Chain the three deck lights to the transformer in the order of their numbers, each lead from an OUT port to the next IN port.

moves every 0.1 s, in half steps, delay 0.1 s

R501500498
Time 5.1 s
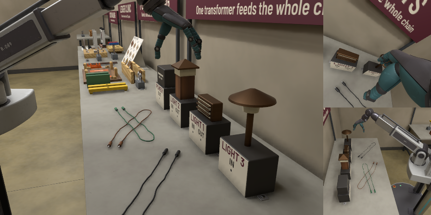C519 R512525447500600500600500490093t515490622i521603619m504605623r487605619l472601598e462484452

Rm500499500
Ri498500500m500485501r500493502l500498501
Ri496500500m500461494r500464501l501481507
Ri495500500m501442477r501442485l504457503
Rm502448466r503438464l509439482
Rm502470470r504461461l509451468
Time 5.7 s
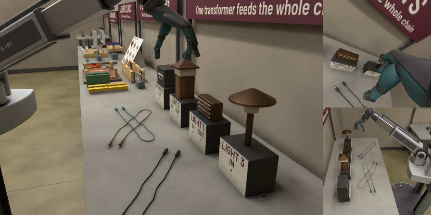C519 R512525447500600500600500490075t515490622i517603619m505556612r487559615l474571605e462484452

Ri499500500m501489483r503483471l507474470
Rm501497493r501496487l503492484
Rl502498494
Rr500499498 B499502500
Rl501500498 B497508500
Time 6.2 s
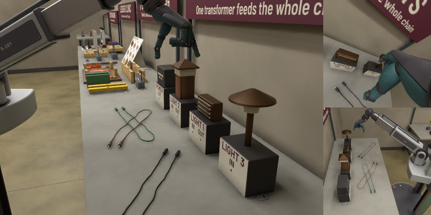C519 R512525447500600500600500490065t515490622i516603619m506537587r491532579l481532572e462484452

B495516500
Rr500500499 B492525500
B489532500
B487538500
B486544500
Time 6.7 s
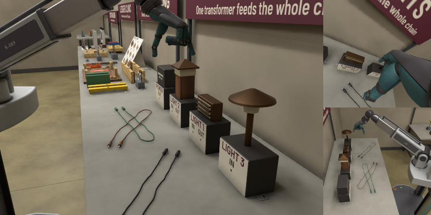C519 R509525460500600500600500490065t515490622i516603619m506537587r491531578l482532571e460484462

B484550500
B483553500
B482555500
B481556500
B481556500
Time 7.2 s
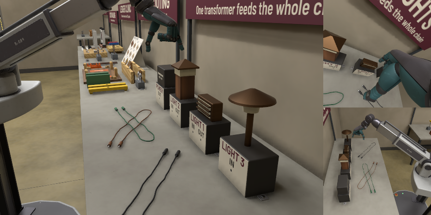C519 R502525491500600500600500490065t515490622i516603619m506537587r491531578l482532571e452484496

B482554500
B483552500
B484549500
B486543500
B488537500
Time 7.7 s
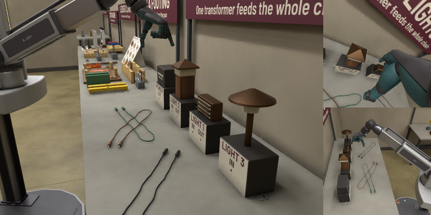C519 R495525519500600500600500490065t515490622i516603619m506537587r491531578l482532571e446484523

B490530500
B492523500
B495515500
B498507500
hold
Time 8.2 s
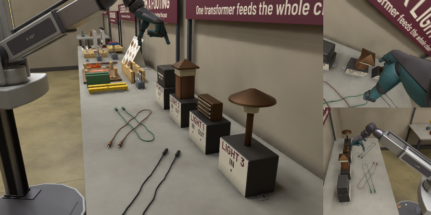C519 R493525530500600500600500490065t515490622i516603619m506537587r491531578l482532571e443485534

hold
hold
hold
R498504496500506500500t500503500i500497501
R496510492502512501500t500507500i500494502
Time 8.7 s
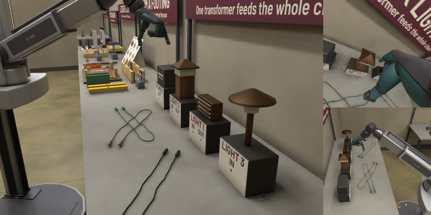C519 R493525530500600500599500490065t515490622i516603619m506537587r491531578l482532571e443484534

R496516489503518500500t500510500i500492502
R494522485503524500500t500511500i499490502
R490528481503532500500t500510497i499490498
R488532477506538499500t500511490i500491494
R486536476506544499500t500510487i500491489
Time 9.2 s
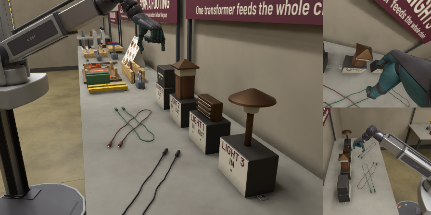C519 R491531526500600503595501468043t515505621i515589620m506537587r491531578l482532571e442489535

R486540476506548499500t501509488i501491486
R485540474504548498500t501509492i501490490
R486540473504548498500t501509494i502490494
R486542473504548498500t501510496i501490498
R485542474504548498500t501510498i501494500
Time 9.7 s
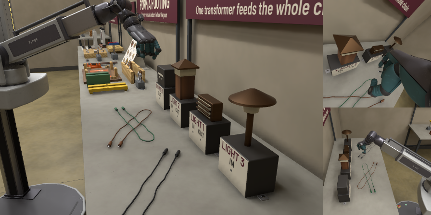C519 R487541520504600508572502431020t517520605i517574605m507536587r491531578l482532571e440498538

R485540474504548498500t501504499i501495500
R486540476504548495500t500503500i500496500
R486540476504550495500
R486542476504550495500i500498500
R486540473503548497500t500499499i500498499
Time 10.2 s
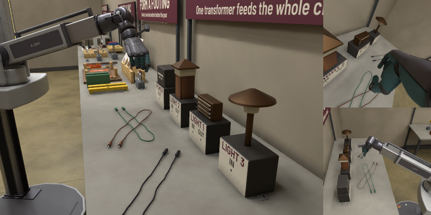C519 R483552513512599508534504406009t517528604i518567605m507536587r491531578l482532571e441507539

R486540473503548497500t500504498i501493497m500499497r500499497l501500498
R486540476501548496500t500501500i500500499m499500500r500500499l501500500
R486542476501548496500t501503500i501497499m500500499r500500499l501500500
R486542476501548496500t500499501i499503501m500500502r500501501l500500501
R488542474501548496500m500500501
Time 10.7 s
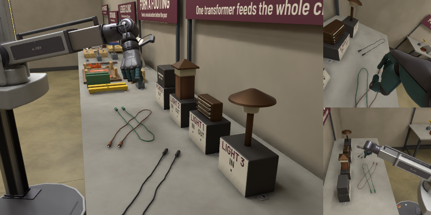C519 R479564506519598503486506401005t518530603i518564604m506536586r491531578l482532570e446518538

R488540474499550494500i499503501
R488540474499550494500
R486540476499548494500
R486542473499548494500
R486542473498548496500
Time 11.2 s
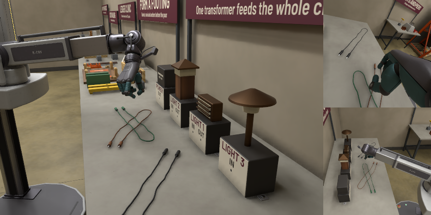C519 R475574499524597493448507415007t517529604i518566605m506536587r491532578l482532570e451525535

R488540474498548496500
R488540474497550495500
R488542474497550495500
R488540474497548497500
R488540474497548497500
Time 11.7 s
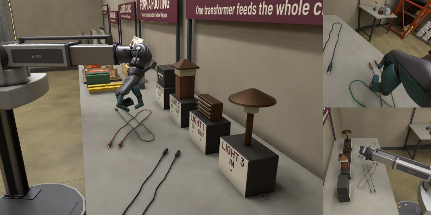C519 R471586491522595479414508450007t517529604i518566605m506536587r491532578l482532570e459537526

R488540474497548497500
R488540474497548497500
R488538474495546496500
R488536477494542498500
R490532481496536499500
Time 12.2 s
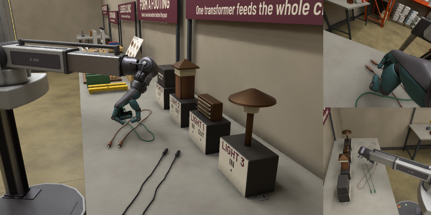C519 R467595485514594468401510487007t517529604i518566605m506536587r491532578l482532570e464545517

R493524484497530500500
R495518488500524500500
R498514490500516500500
R499508494498508499500
R500502497500504500500
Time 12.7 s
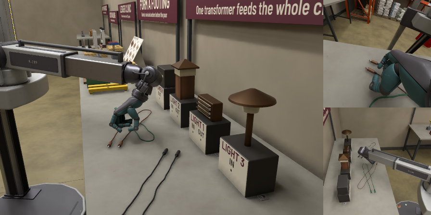C519 R466601481506593464401510509007t517529604i518566605m506536587r491532578l482532570e468550510

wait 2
R500500500
hold
R500502500
R498508496
R494514492500502500500
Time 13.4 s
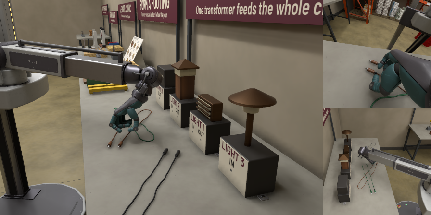C519 R465602481506593464401510510007t517529604i518566605m506536587r491532578l482532570e468551509

R487520487
R484528484498502499500
R486532486498502499500
R491530489500502500500
R497524495
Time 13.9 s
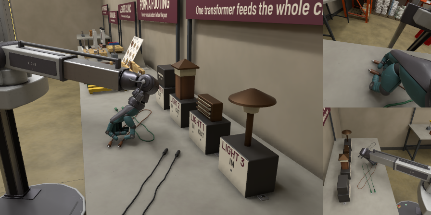C519 R462609478506593463401511512007t517529604i518566605m506536587r491532578l482532570e465557506

R498520499
R500514500
R500510500
hold
hold
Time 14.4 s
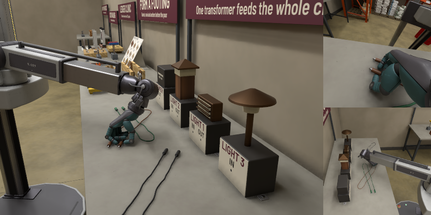C519 R461612478505593463401510512007t517529604i518565604m506536587r491532578l482532570e464560506

Ri499502502
hold
Rt501502500i500500501
Rt500505500i500497500
Ri500496500
Rt500504500
Ri500496500
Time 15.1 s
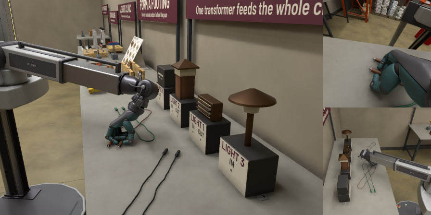C519 R461612478505593463401510512001t517533604i519562603m506536587r491532578l482532570e464560506

Rt500502500i500496500
Rt500502500
Rt500501499
Rt501507495i501494496m500499497r500499496l501500498
Rt502513491i503488492m500498496l502499496
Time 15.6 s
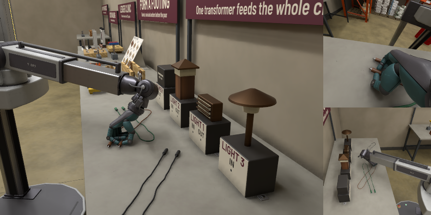C519 R461612478505593463401511512000t517535604i519558604m506536587r491532578l482532570e464560506

R501500498t502512493m500498496r500499496
R501492498t500506497i501494497m500498496r500499496l502500496
R500486500t500504498i501497499m500498496r500499496l502500496
R500482503t500504497m500499496r500499496
R501482506500498500500i501495497m500499496r500499496l501499496
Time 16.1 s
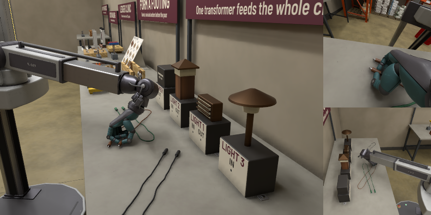C519 R461610478506593463401511512000t518537604i519558603m506533580r492530572l484531563e464558506

R503482515499490502500m501499496r500499496l500499496
R503482531500482503500m501499496r500499496
R506482549500474503500m500499496r500499496l500500498
R507484563500466503500m500499496r500500496l500501498
R507484576499458504500
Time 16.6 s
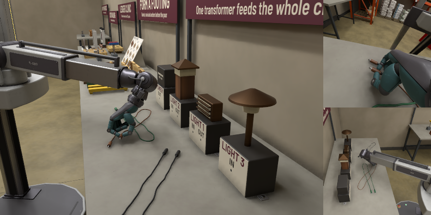C519 R462606484509593464400509500000t518537603i519558603m507532575r492529568l483530559e463555514

R506482583499454504500m500500497r500500496
R507484589499450504500t500505496i502492495m500501498
R507486589499450504500t500507495i502490494
R507490589499450504500t500508495i502489493m500501499
R507494589499450504500t500510493i502488492
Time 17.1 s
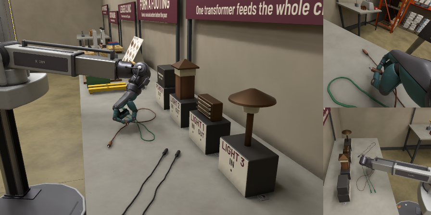C519 R464601507520593469409505458000t518537603i519558603m507532571r492529564l483531557e454552541

R507498589499450504500t501512492i503487491
R509500589497450503500
R509500589497450503500t501515491i502486491l501500500
R508500587497450503500
R508502587497452503500t501514492i502488493m500500499
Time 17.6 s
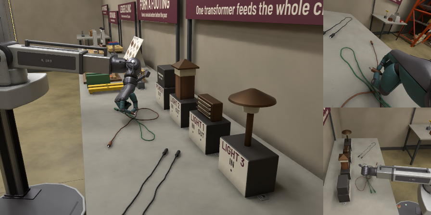C519 R466600531528593478438501422000t518537604i519556602m507533570r492529564l483531557e442552566

R508502587497450503500t502513491
R508504587497450500500t502512492i501490494
R508504587497450500500t502513491i501489493
R509506589497450500500t502515490i501488492
R509506586497450500500t502516489i501487491
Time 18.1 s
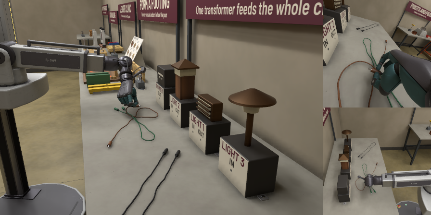C519 R468601555534593489479496402000t517537605i521556603m507533570r492529564l483531556e430553584

R509506583497450500500
R511506580497454500500
R519506568497462500500
R529506553500472500500
R536506532501484498500
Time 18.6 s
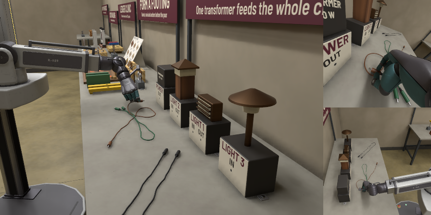C519 R472603578535594500521492403000t517537605i519556603m507532570r492529564l483531556e422555596

R534506515
R523504504t503512492i502490495
R511502499t502508495i501495498
R504500498
Ri501494497
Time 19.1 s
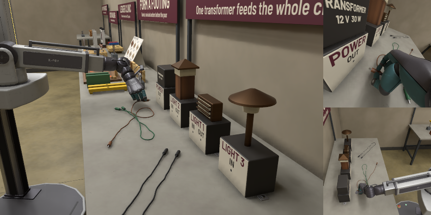C519 R478604583536593503528492404000t518537605i519556603m507532569r492529564l483531556e426556599

hold
hold
hold
R503500497
Rt501509494
R503500497i501493496
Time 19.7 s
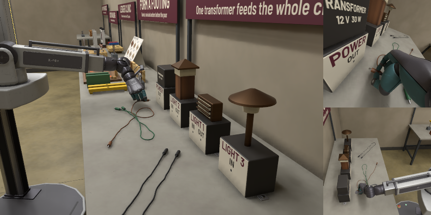C519 R478604583536593503528492404000t518537605i519557604m507532569r492529564l483531556e426556599

hold
hold
R507500501
R513498503502502501500
R519498505
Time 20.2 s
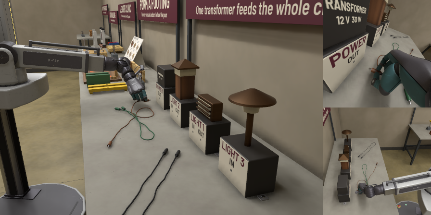C519 R479604583536593503528492404000t517537605i519557604m507532569r492529564l483531556e427556599

R522498505500504500500
R520498507
R519498505501502498500
R519498505
R517498504
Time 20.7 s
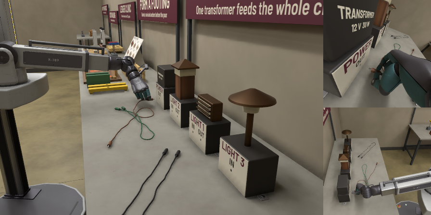C519 R484603585536593503526493404000t517537605i519557604m507532569r492529564l483531556e432556601

R517500504
R517500501
R514500502
R513500500
R512500502
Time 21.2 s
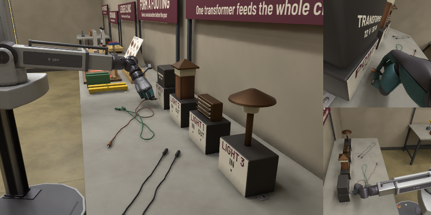C519 R488603586536593503526493404000t517537605i519557604m507532569r492529564l483531556e437556603

R510500501500502500500
R510500501
R510500501
R509500502
R509500502t503511492i502491495
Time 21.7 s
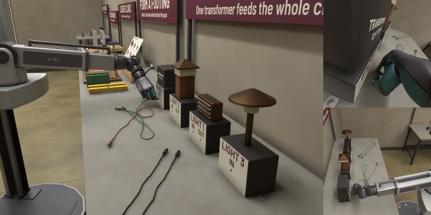C519 R490603587536593502525493403000t517537604i519557603m507532569r492529564l483531556e439556604

Rt503512491i502490494
R508502499t504514490i503488493
Rt504515489i502487492
Rt504516488i502486491
Ri503487491
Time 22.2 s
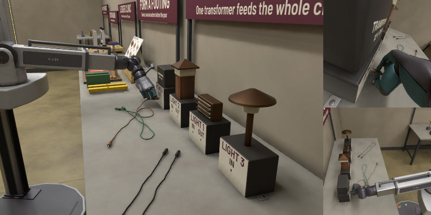C519 R491603587536593502525493403000t517537604i519557603m507532569r492529564l483531556e440556604

hold
Rt504519486i503484489m500500501
Rt505522483i505481486
R507500498t505523482
R510500501i505481485
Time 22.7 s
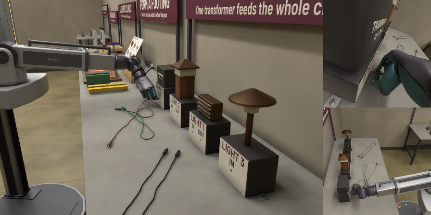C519 R491603587536593503525493403000t517537604i519557603m507532570r492529564l483531556e440556604

R513502500t505523481
R516502500
R517502501
R516502503
R514502502
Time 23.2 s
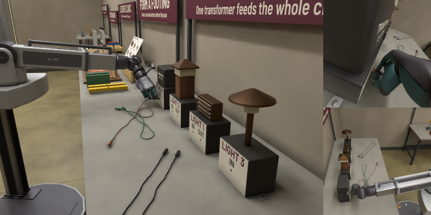C519 R492603588536593502525493403000t517537604i519557603m507532570r492529564l483531556e441556605

hold
Rt504522483i505480483m500500499
hold
R510502501
R505502497
R499500494
R498500493
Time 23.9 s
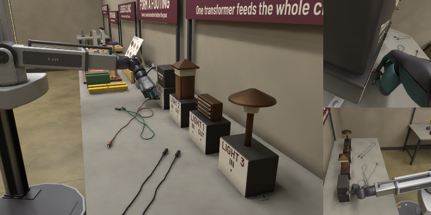C519 R493603588537593503525493403000t516538605i519557604m507532569r492529564l483531556e441556604

hold
R499500494
hold
hold
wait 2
Rt501513492i502489493r500500499
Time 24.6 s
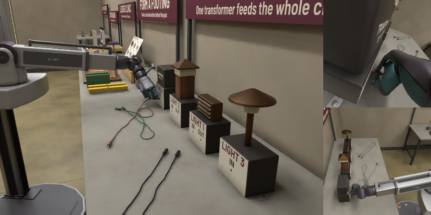C519 R492603588536593503525493403000t517537605i519556603m507532569r492529564l483531556e441556604

Rt500501500i500501500r500499500
Rt500499500r499500500
Rr500501500
Rt501499499i500501500r500501500
Rt501499499
Rt500495499i499505501m500500501l500500501
Rt500491500i498510502m500501508r499500506l499500502
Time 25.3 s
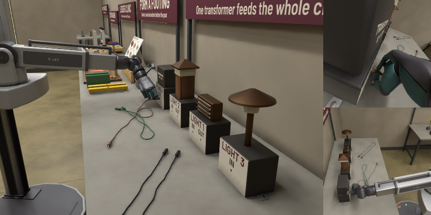C519 R492603587536593502525493403000t517535605i519558604m507532569r492529565l483531556e441556604

Rm500502509r499501507l499500508
Rt500498499i499504500m499502509r499501505l500499508
Rm499503509r500502507l500501509
Ri500499500r500501503l500500505
Rm500501505r500501503l500500504
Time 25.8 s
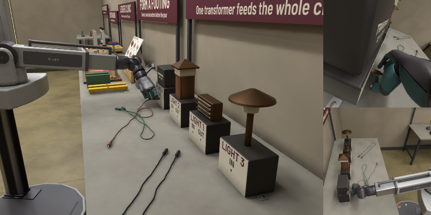C519 R492603587536593502525493403008t517528604i518567605m506534580r492530573l482530564e441556604

Rm500501503r500501503l500501502
R500496497l500501502
R498490499m500501502l500501502
R495480496l500501502
R491474495
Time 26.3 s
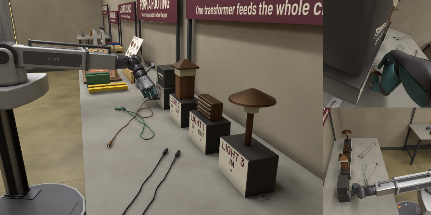C519 R492601587536593503525493403008t517529604i518567605m506536586r492532578l482532569e441555604

R481470492
R465468486
R452472470502508501500
R451482446502522501500
R459492427503534500500
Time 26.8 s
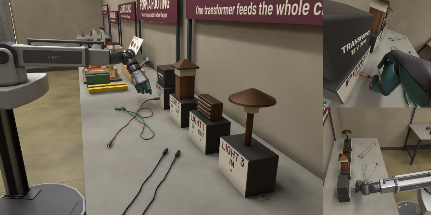C519 R483594583536593502521494402008t517529604i518567605m506536587r492532578l482532570e434548601

R470502415504542501500
R476506410504548501500
R479508410504550501500
R480508408503550500500
R480506408503550500500
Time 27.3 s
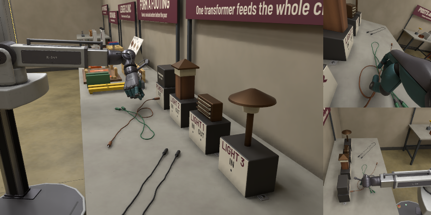C519 R474594558535593490476498403008t517529604i518567605m506536587r492532578l482532570e436548586

R479504407503550500500
R479502407503550500500
R479502407503550500500
R480502408504550498500
R480502408503548497500
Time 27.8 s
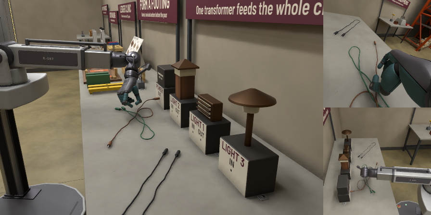C519 R468595533528593479436502423008t517529604i518567605m506536587r492532578l482532570e444547567

R479502410501548498500
R479504410501548498500
R479506410503548497500
R479508407501548496500
R479512410500548497500
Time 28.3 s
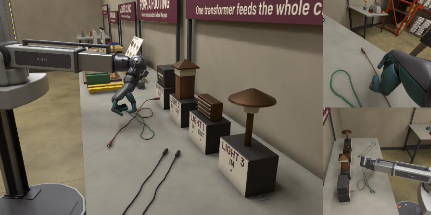C519 R462596511521593471411506455008t517529604i518567605m506536587r492532578l482532570e450547548

R479514412500548497500
R481516417501546496500
R482514425500540497500
R486512436500532497500
R490508450500526497500
